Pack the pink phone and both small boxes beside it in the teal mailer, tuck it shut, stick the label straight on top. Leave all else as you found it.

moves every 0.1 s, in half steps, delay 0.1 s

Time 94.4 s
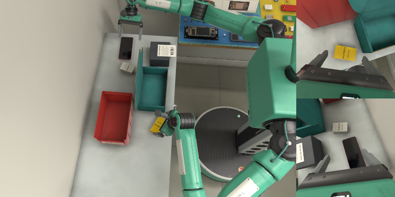C567 R462766458492584446401500515103e558741479 L508772333463590523553500585110e542734229

R481558498504484501500
R496536493
R501512498502498501500
hold
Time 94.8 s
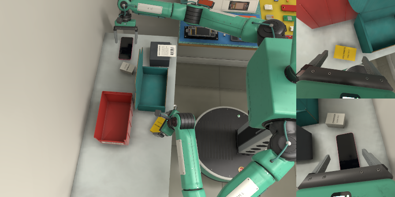C567 R460775457496585447400500507103e554740475 L508772333463590523553500585110e542734229

hold
R501496498500500500500
hold
L502498500
R504498499 L500496502
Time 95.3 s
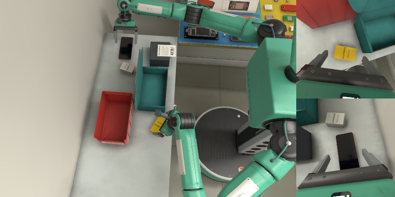C567 R459775457496585448400500507103e554740475 L508772333463590523553500585110e542734229

hold
L502498500
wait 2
L502496500
R502496500e490504492 Le496500501
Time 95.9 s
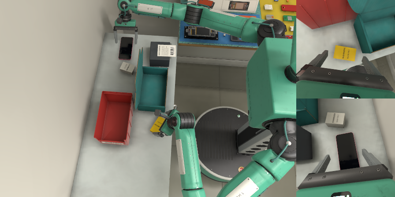C567 R460775458496585448400500507103e554740475 L508771333463590523553500585110e542733229

Re490510492 Le494506501
Re490514494 Le495514503
Re491514496 Le495516503
R503498497e491512496 L504500499e495514503
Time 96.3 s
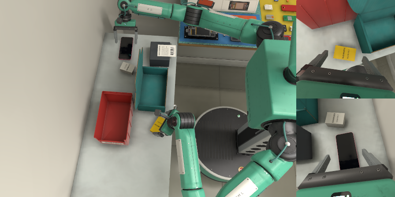C567 R459775458496585448400500507103e554743475 L507771333463590523553500585110e541735229

Re492508494 Le494510501
hold
hold
hold
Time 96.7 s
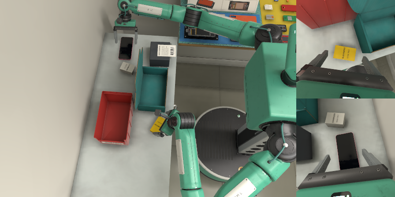C567 R460775457496585448400500507103e553745475 L508771333463590523553500585110e540737229

hold
R500522490
R497544480498498500500
R497550480
R501536485 L500498498
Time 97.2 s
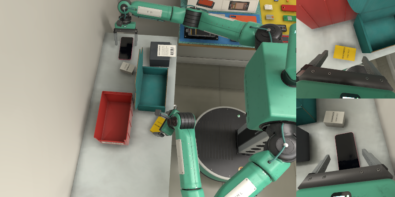C567 R459779456496585447400500507103e553747474 L508771333463590523553500585110e540736229

R502520493
hold
hold
hold
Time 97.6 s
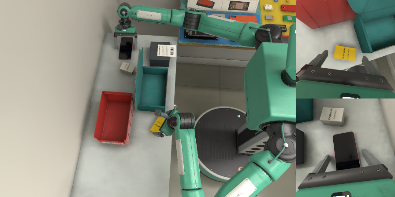C567 R459784454497584447400500506103e553749472 L508771333463590523553500585110e540736229

Re498494500
Re499486506
Re501476512
R503506497e499470515
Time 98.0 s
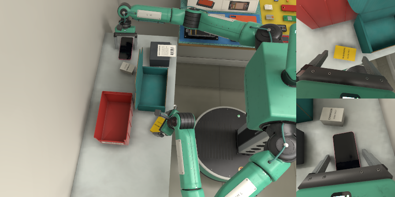C567 R459784454497584447400500506103e553746474 L508771333463590523553500585110e540736229

Re499468513 L502498500
R503506497502500500500e498470509
Re499470506
R504506499e497470505
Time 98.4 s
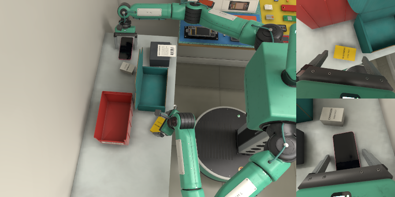C567 R458784454497585447400500506103e554739478 L508771333463590523553500585110e540737229

Re494472501
Re494472499
Re493474498
hold
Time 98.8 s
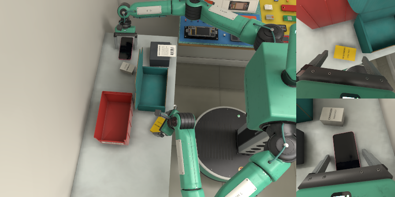C567 R458784454497585447400500506103e554732479 L508771333463590523553500585110e540736229

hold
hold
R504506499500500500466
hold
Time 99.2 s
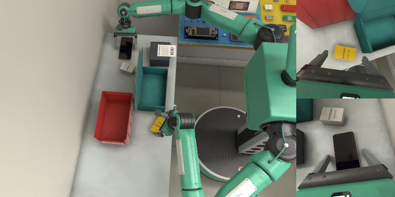C567 R458784454497585447400500506100e554732479 L508771333463590523553500585110e540736229

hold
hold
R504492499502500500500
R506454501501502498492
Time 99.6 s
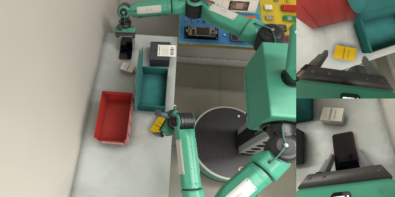C567 R459784454497584447400500506075e554732479 L508771333463590523553500585110e540736229

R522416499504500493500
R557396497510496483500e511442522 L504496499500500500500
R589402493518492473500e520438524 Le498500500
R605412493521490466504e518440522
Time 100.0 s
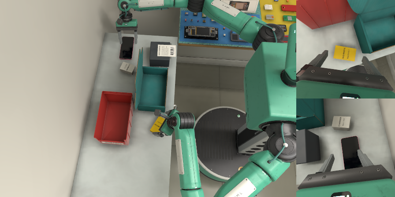C567 R466768454504588452400508505073e557724483 L507771333463590523553500585110e540736229

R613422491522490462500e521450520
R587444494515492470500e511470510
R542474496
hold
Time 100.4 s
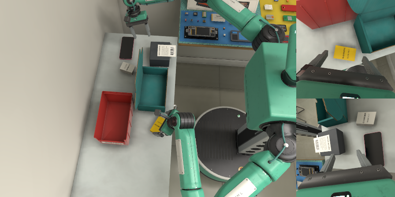C567 R485754452526590465404529502069e563714489 L508771333463590523553500585110e540736229

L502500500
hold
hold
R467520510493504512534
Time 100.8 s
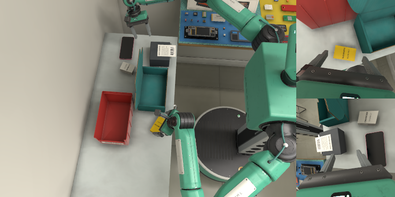C567 R485754452527590464404529502069e562714489 L508771333463590523553500585110e540736229

R429544521487506524500
R404560529483508531500
R398562529481510533500
R420560517483510531500
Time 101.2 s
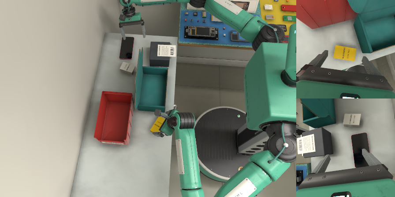C567 R467765458507588452401511505103e557721484 L507771333463590523553500585110e540736229

R450554504487506524500
R479532497495504514500
R495510497499502506500
hold
